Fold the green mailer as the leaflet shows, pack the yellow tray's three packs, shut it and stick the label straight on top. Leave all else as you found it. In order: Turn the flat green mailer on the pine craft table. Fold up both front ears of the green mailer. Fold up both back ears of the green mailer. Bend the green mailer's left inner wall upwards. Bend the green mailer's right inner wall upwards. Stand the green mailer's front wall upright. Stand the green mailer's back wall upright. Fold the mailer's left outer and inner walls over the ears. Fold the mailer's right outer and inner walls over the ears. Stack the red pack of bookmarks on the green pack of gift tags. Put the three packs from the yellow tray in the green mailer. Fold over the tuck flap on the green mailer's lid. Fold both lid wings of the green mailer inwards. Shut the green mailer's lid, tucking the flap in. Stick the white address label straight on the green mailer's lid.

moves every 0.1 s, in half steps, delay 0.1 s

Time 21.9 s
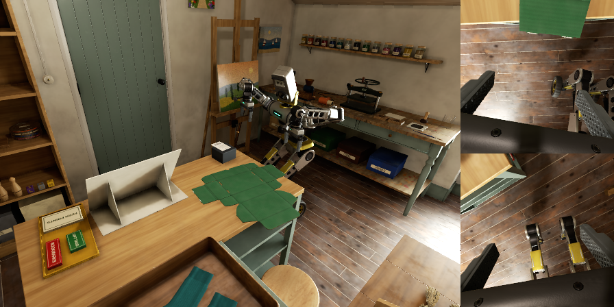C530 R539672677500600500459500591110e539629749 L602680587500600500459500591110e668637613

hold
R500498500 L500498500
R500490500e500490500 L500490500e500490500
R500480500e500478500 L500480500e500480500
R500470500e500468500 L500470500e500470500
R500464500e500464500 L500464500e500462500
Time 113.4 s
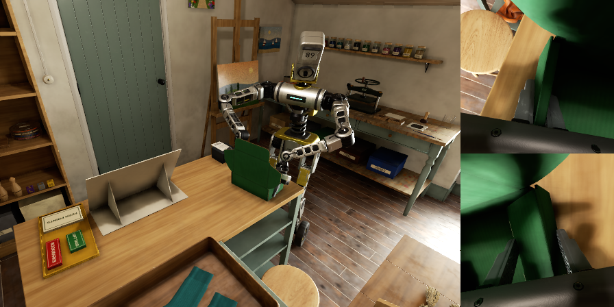C530 R527708552498594465426523564052e501630634 L565714515469588463424500564009e648636532

R482514495507504539490
R481512496507502539500
R481510496508500536496e527500458
R478508500508500533500e522494465
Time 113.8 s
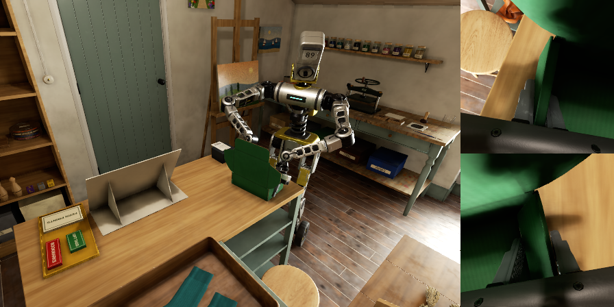C530 R524711551471591470424497565034e506630625 L565714515468587463424500564009e648636532

R481508501506500530500
R483510500504500519500
R487512499500500510490
R489512502492502496490
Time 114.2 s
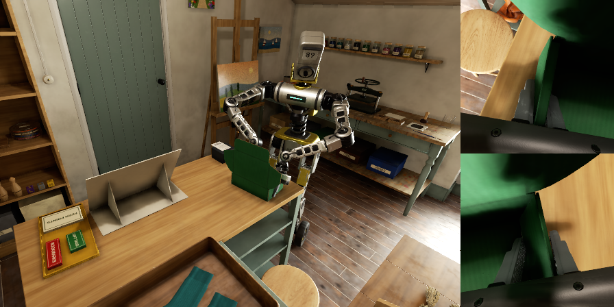C530 R521711551457586472425483564029e510630619 L565714514469588463423500564009e647636532

R495512503486502483490
R493510505483502478490
R493508505482502481490
R492506506493502493492
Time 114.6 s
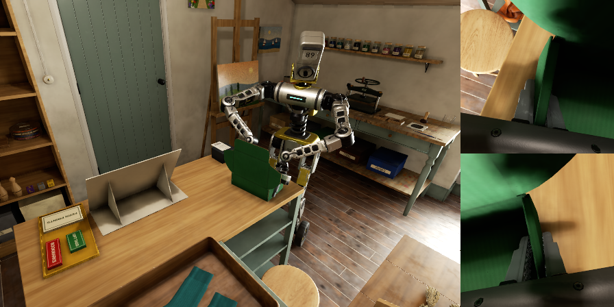C530 R521712551468587461424501565014e506631626 L565714514469588463423500564009e647636532

R494506502505502504494
R496506501506502505494
R496504501502502503495
hold
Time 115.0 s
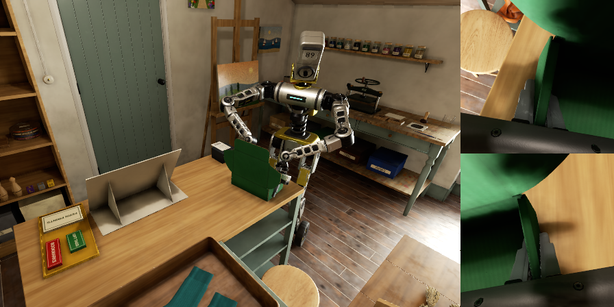C530 R521712551468586461423500564009e505631627 L565714514469587463423500564009e647636532

hold
hold
hold
hold
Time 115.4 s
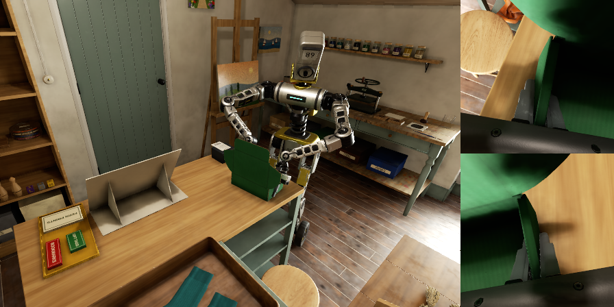C530 R521712551467586461423500564009e505631627 L565714514469587463423500564009e648636532

hold
R497506499502504499507
R497520499
R497532499
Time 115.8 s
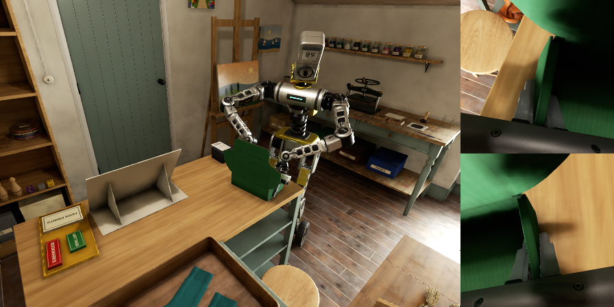C530 R521712551467586461424500564009e505631627 L565714514469588463423500564009e648636532

R497540502506502505507
R496540505512504511500e523514470
R495540506516504516500
R495544506517504518507
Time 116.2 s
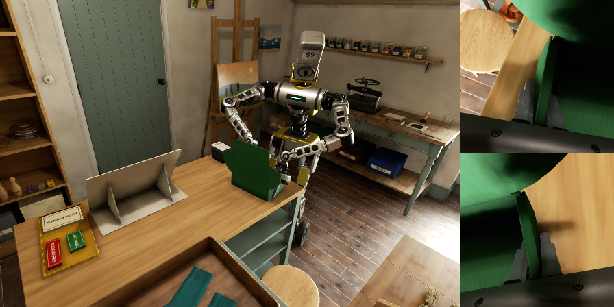C530 R520714551464586464423495564012e507632625 L565715514469588463423500564009e647636532

R495544506517506518507
R496546505514506517507
R496544505512506514507
R496544505510508510510
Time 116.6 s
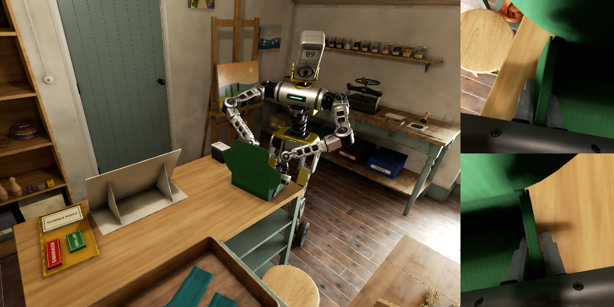C530 R520715551460586468423488563016e509632622 L565715514469588463423500564009e647636532

R497544507507508510508
R496540505
hold
hold
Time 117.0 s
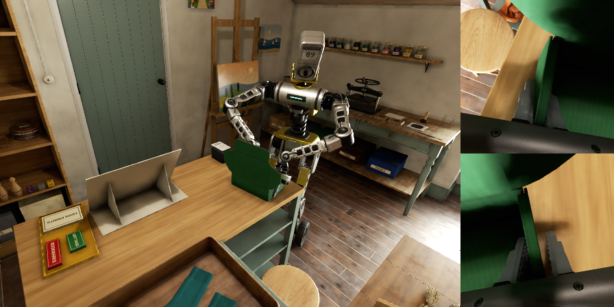C530 R520715552459586471424485563026e509632621 L565715515469588463423500564009e647636532

R497538502500504507500
hold
R497538502
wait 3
R497524492484500491476 L492502496497502507495
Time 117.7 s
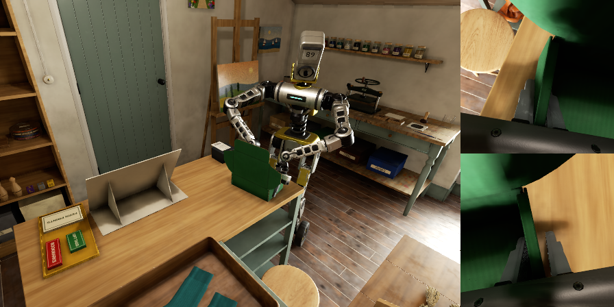C530 R519715552458587472424484563024e510632621 L565715515469588463423500564009e647636532

R498508482475498478500 L490500490497500507500
R491498487480500485500 L489494488496498505500
R493496497 L494488499
R510496515495496503500e494492509 L518488519498496504500e520492494
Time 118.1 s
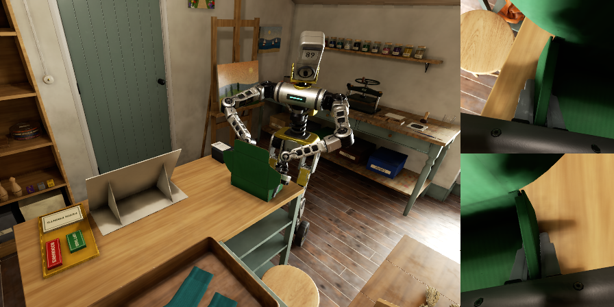C530 R519714550470588462422501563009e506632627 L564714513469587462422500563009e647636532

R525498529498492504500 L538492542501490504500e532494493
R532500536499488503500 L546496553502488503500
R529504536500490500500 L545500552504490502500
R519510524 L530504533
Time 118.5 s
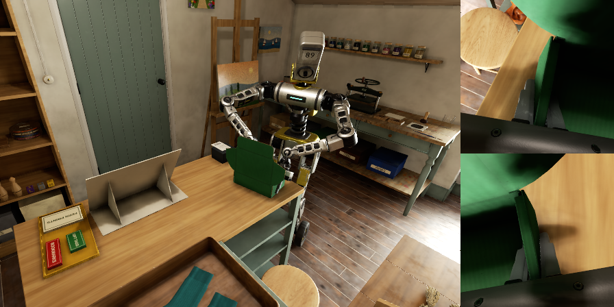C530 R524713555471586459419500559009e504631629 L571713521470586458419500558009e652636531

R507516510501498502500 L511510512
R499516503 L501512502504500502500
R497516502 L500510500
hold
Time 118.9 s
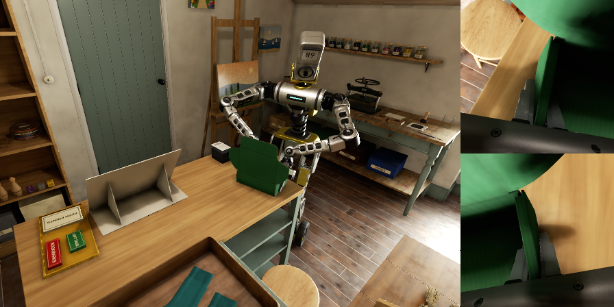C530 R527714557472587459417500556009e504632630 L575714525472587459417499556009e654637531

R497514502
hold
hold
R497514502497500502521 L498504501499502503521
hold
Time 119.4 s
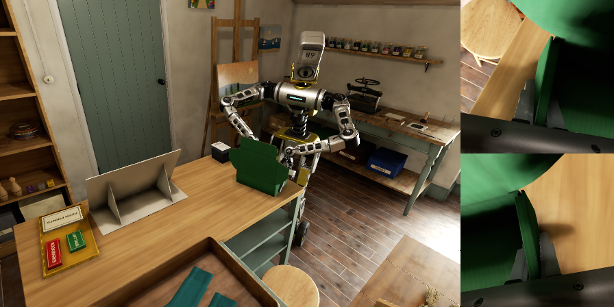C530 R527714557473587460417500556011e504632630 L575714525472587460417499556017e654637531

L500504500
hold
R500488507498502501505 L504482502498500501505
R505446514 L508438509e515466490
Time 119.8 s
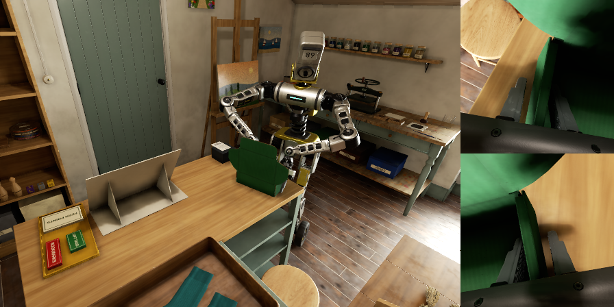C530 R527714557472587459417500556035e504632630 L575714525471587460417499556035e654637531

R509408513498500501504 L512402514500500500505e521444485
R513396515500498500500 L519394516502500499500e525442487
R517406518510498493508 L532408522510500493506e530448491
R521420524523500484500 L558426531521500485500e543452495
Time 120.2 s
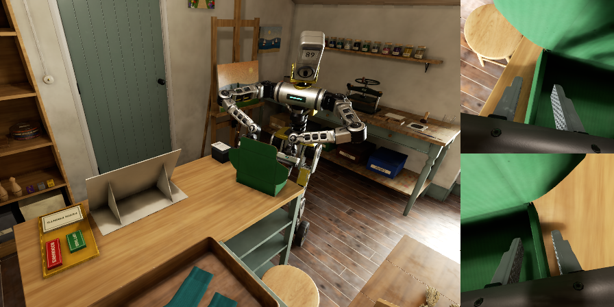C530 R529696561473587460417500556047e501623634 L578694528472587461417498556046e659628529

R528434530533500477506 L580442540531498479507e557454498
R532448529539498476500 L594452545538498474500
R531456527541498475507 L598456547540500473507
R531456527540498473500e509474484 L598456547541500472500
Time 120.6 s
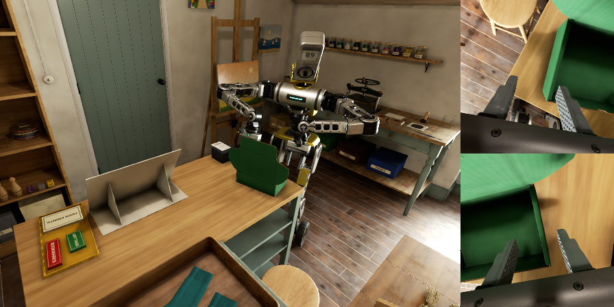C530 R535682567488598483417499555060e500614634 L596681537487598482417499555060e670618528

R525466522530498480500 L576466537533498477500
R512484511515500490500 L535484520
L508498504505500497500
R500502500
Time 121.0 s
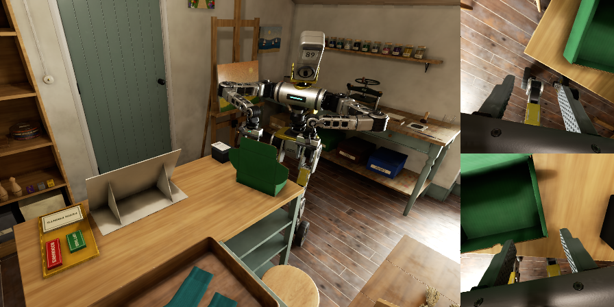C530 R539676571500600500416500555060e501610631 L608676543499600500416499555060e680614530

hold
hold
hold
L501502502
hold
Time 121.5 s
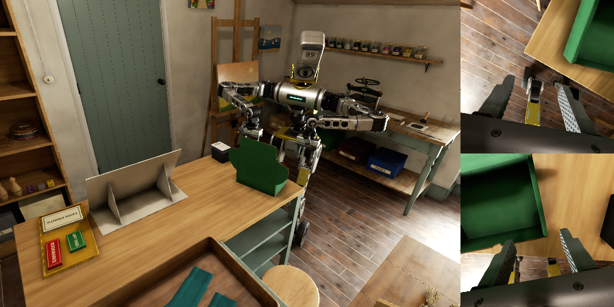C530 R539677570500600500416500555060e501610631 L608676543499600500416499555060e680614530

hold
hold
R498500501 L498500501 B500500503
B500500511
B500500522
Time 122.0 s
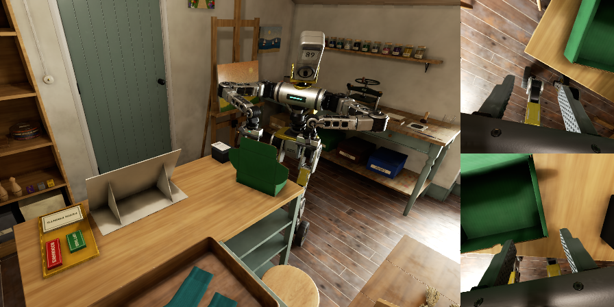C530 R539677570500600500416500554060e501610631 L609676543499600500416499554060e680614530

R502500499 B500500534
L502502499 B500500545
R502500499 B500500554
R502500499500498500500 L503500501 B500500562
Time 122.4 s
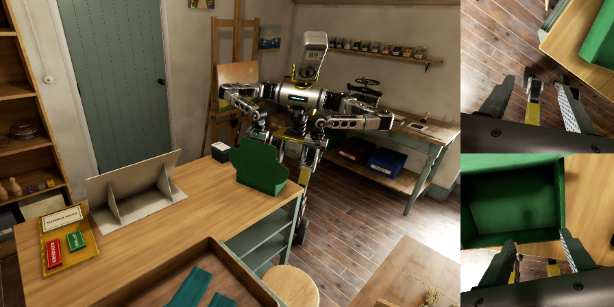C530 R548677561500600500411500545060e503610619 L620676542499600500410499544060e690615536

R502500499 B500500568
R502500499 B500500573
B500500577
B500500579
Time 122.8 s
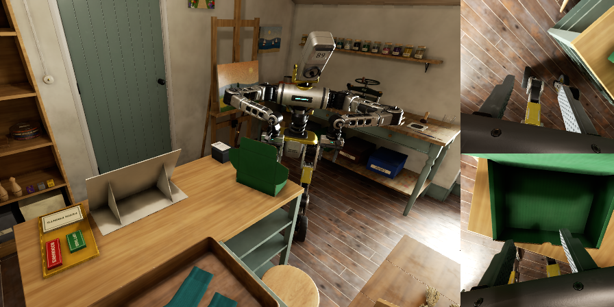C530 R567677547500600500403500524060e511610596 L642676544499600500403499525060e711615552

B501500578
B501500575
B500500572
L500500500 B500500567
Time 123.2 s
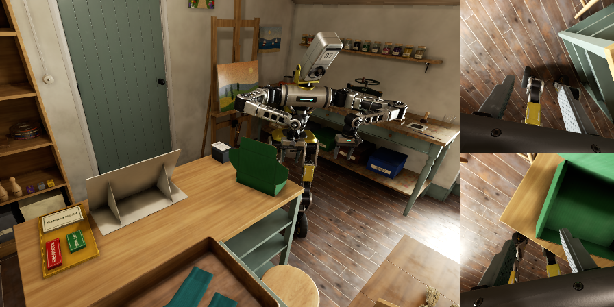C530 R593677536500600500400500498060e529610566 L666676552499600500400499499060e733615581

B500500559
B500500550
B500500541
B500500531
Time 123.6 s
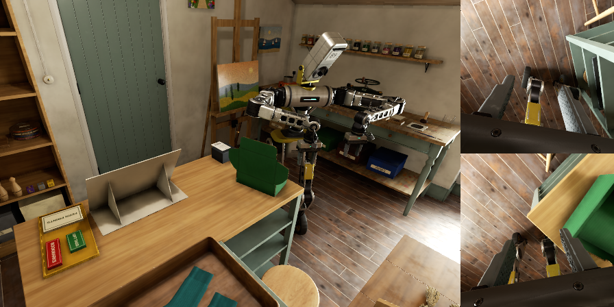C530 R611677533500600500402500483060e542610552 L680676561499600499401499483060e741615600

R497500499 L499500498 B500500519
B500500508
R497500499 L497500499 B498500503
B495500506
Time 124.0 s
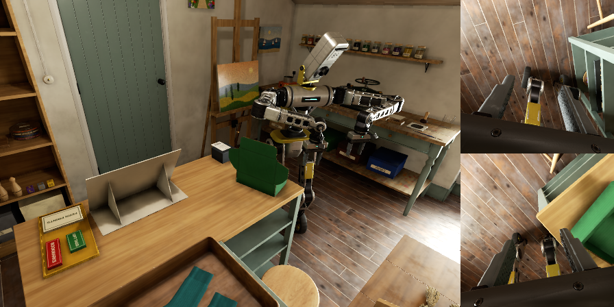C530 R614677533500600500402500479060e545610549 L683676563499600499402499479060e743615604

B491500512
B487500517
R501500502500502500500 L500500500 B484500522
B480500527
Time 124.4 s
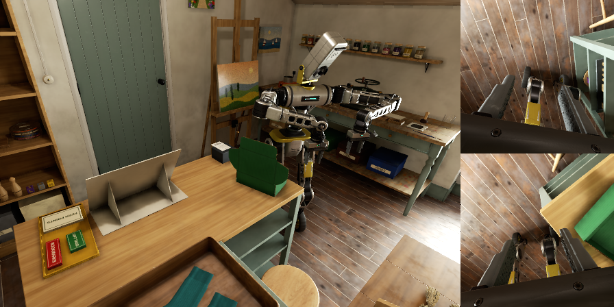C530 R619677538500600500403500475060e549610551 L685676571499600500403499475060e743615615

B476499532
L501500502 B473499536
B470499541
B466499545
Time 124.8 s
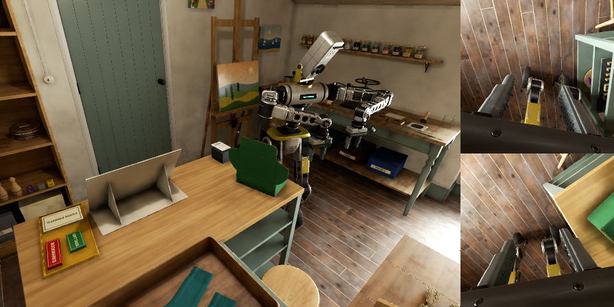C530 R627677549500600500406500465060e556610555 L690676589499600499407499464060e743615639

L501500502 B463498549
B460498553
R500500500 B458498558
B455497561
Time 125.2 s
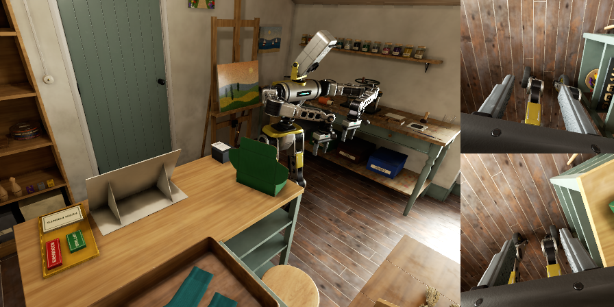C530 R636677565500600500412500452060e564610560 L693676614499600499412499452060e739615666

B452497564
R500498500499498498500 B449497568
B447497571
R501500502500500500500 B445496574
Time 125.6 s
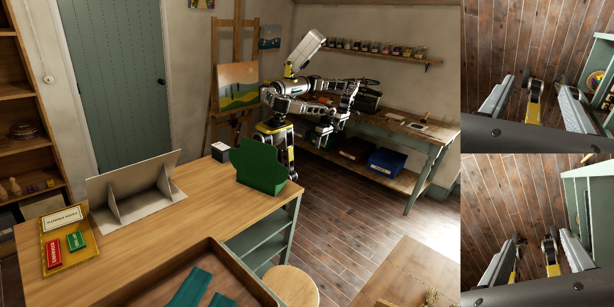C530 R646676594500600500426500433060e578610573 L690676654499600499425499433060e722615719

B444496576
B442495578
B440495580
B439495582
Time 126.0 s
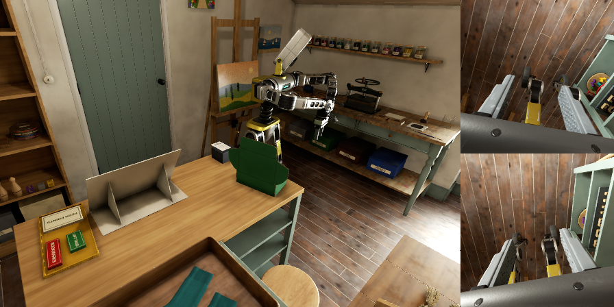C530 R649677625500600500443500418060e587610589 L678676693499600499443499418060e693615764

L498498501 B438496584
B437495585
B436495586
B436495586
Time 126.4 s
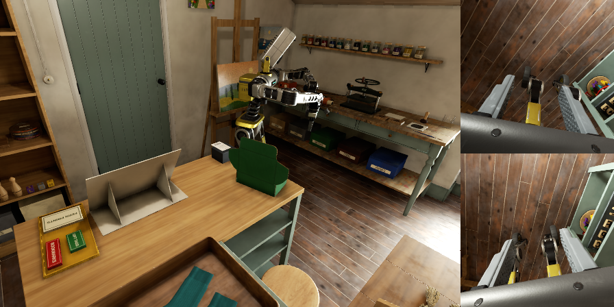C530 R644677658500600500466500406060e594610608 L654676732500600499466499406060e651615805

B436495586
B436495587
L500500500 B436495587
B436495586
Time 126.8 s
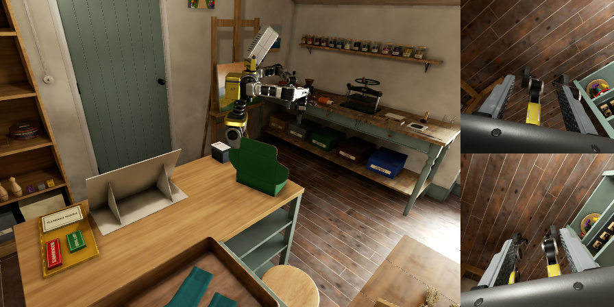C530 R632677687500600500488500401060e595610624 L626676761500600499488499401060e612615828

B437495585
B438495584
B438495583
B439495581
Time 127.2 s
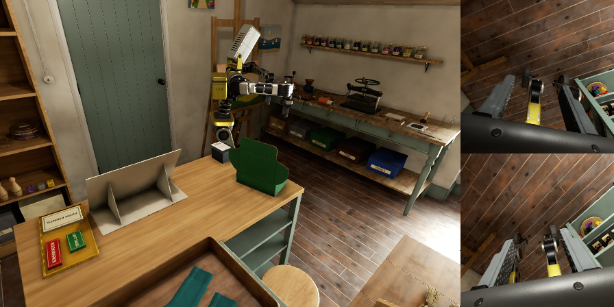C530 R612677714500600500514500401060e592610643 L587676784501600499514499401060e556615845

B441496579
B444496576
R502500499 L502500499 B445496574
B447496572
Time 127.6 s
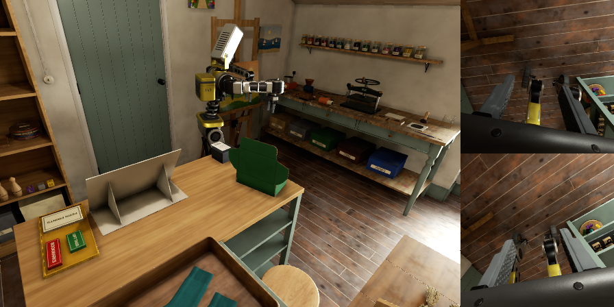C530 R588677734500600500537500407060e584610661 L546676796501600499537499407060e502615848

B449497569
B452497565
B454498562
L502500499 B456498558
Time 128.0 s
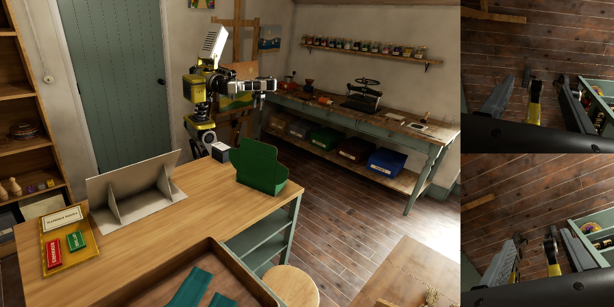C530 R563676746500600500555500417060e575610674 L510676798501600499555499417060e455615840

B459498555
B463498551
B466499546
R502502499 B469499541
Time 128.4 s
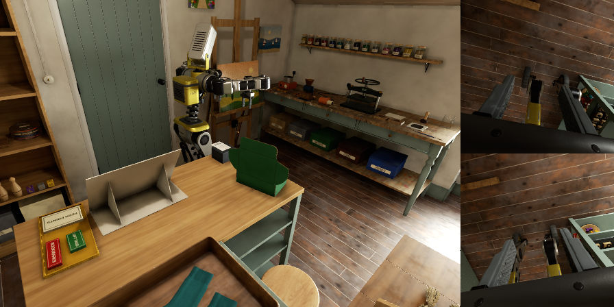C530 R541677752500600500569500428060e563610685 L479676794501600499569499428060e412615823

B472499537
L502500499 B475499533
B479499529
B483500524
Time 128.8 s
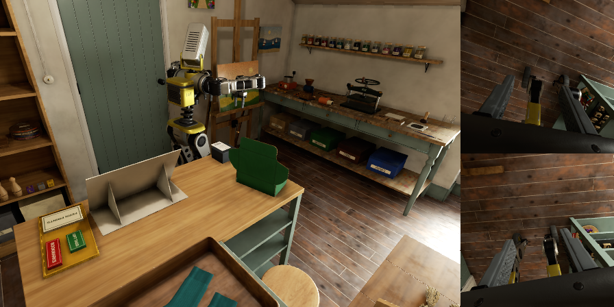C530 R528677753500600500576500435060e558610688 L463676790501600499576499434060e396615814

B486500518
B490500513
R502500499 L503500501 B494500509
hold
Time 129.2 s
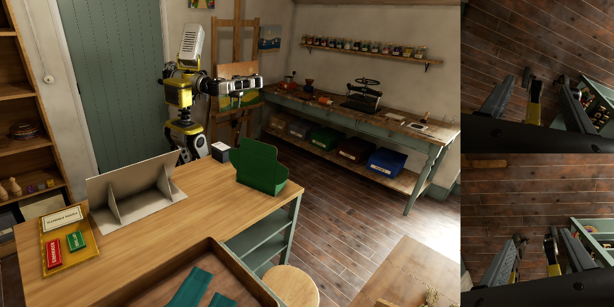C530 R521677754500600500579500439060e554610690 L454676787501600500579499439060e384615806

B497500500
B494500497
B489500496
R499498498 B484500494
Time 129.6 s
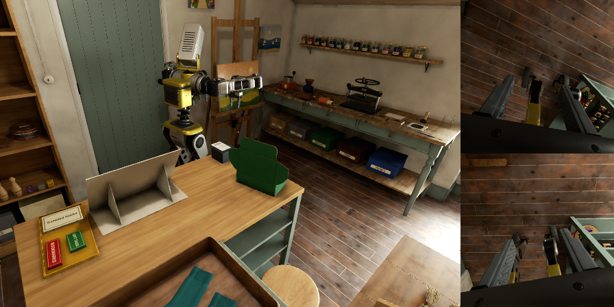C530 R521677752500600500579500439060e553610689 L454676785501600499579499438060e384615805

B479500493
L499500498 B474500491
B470500490
B465501488
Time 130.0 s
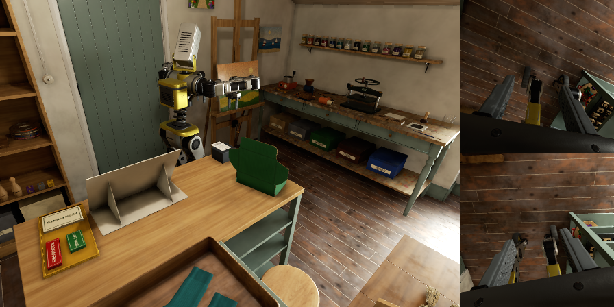C530 R516677742500600500577500437060e548610680 L450676777501600499577499437060e381615799

B461501486
B458501485
B454500484
B450500482
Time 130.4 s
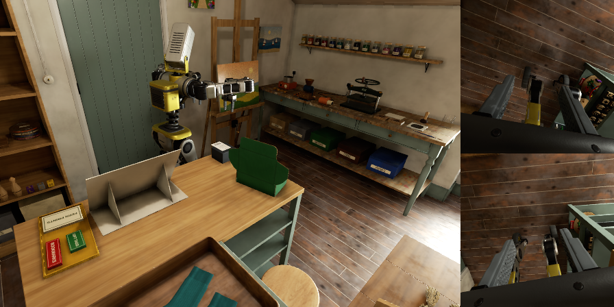C530 R507677726500600500575500433060e537610662 L443676763501600499575499433060e375615788

B446501480
B443501480
B440501479
B437502478
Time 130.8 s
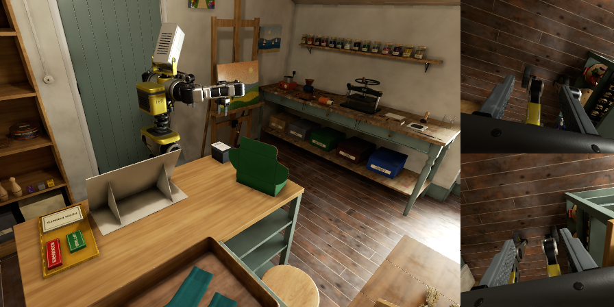C530 R494677703500600500571500429060e520610639 L432676744501600499571499429060e366615774

R501500497 B435502476
B433501476
B431501475
R500500500 B429502475
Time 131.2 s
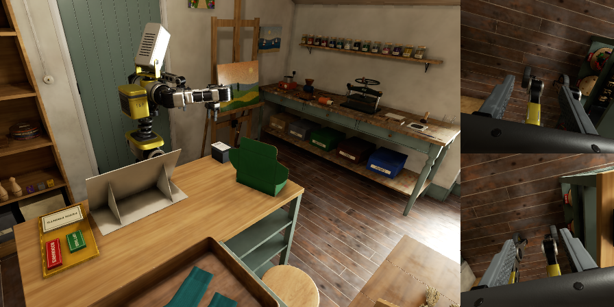C530 R477677676500600500565500424060e499610611 L418676722501600499565499424060e354615757

B427502474
L500500500 B426502474
B425502473
B425502473
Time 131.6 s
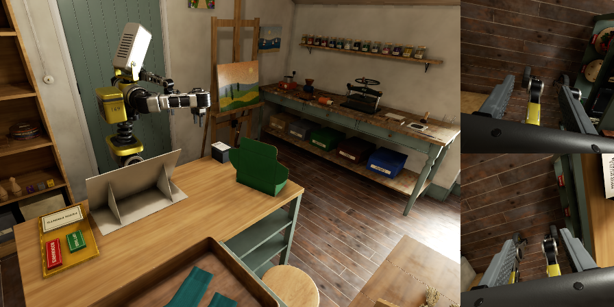C530 R455677648500600500559500419060e472610582 L400676699501600499559499419060e340615739

B425502473
B425502474
B426502474
B426501474
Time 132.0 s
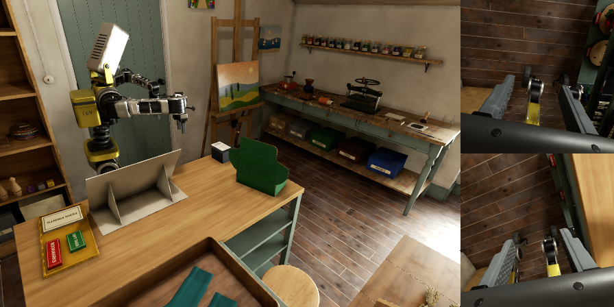C530 R430677622500600500552500415060e442610554 L379676676501600499552499415060e323615721

B427501474
B429502474
B431502475
B432502476
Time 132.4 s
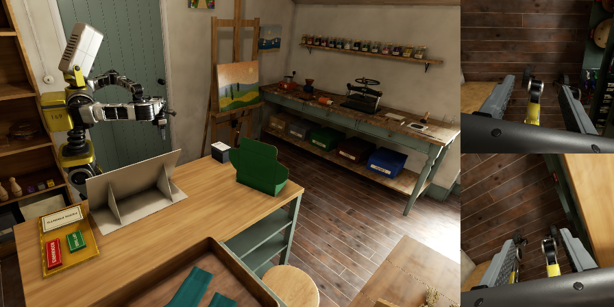C530 R405677598500600500545500411060e411610530 L358676656501600499545499411060e305615705

B434501477
B437501477
B440501478
B443501480
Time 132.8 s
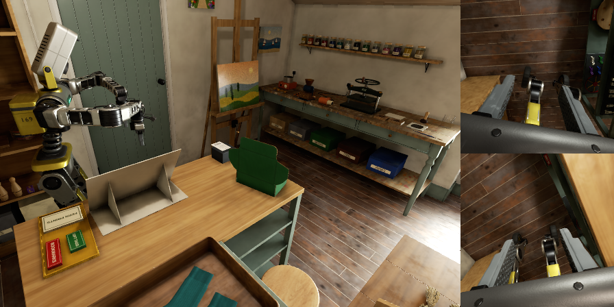C530 R380677579500600500539500408060e381610510 L338676640501600499539499408060e288615692

B446501481
B450501482
R501500502 B453501483
L501500502 B457501485
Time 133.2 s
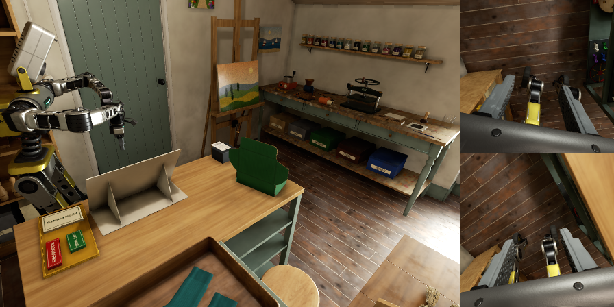C530 R359676564500600500534500406060e355610495 L321676628501600499534499406060e274615683

B461500486
B466500488
B470500489
B475500491
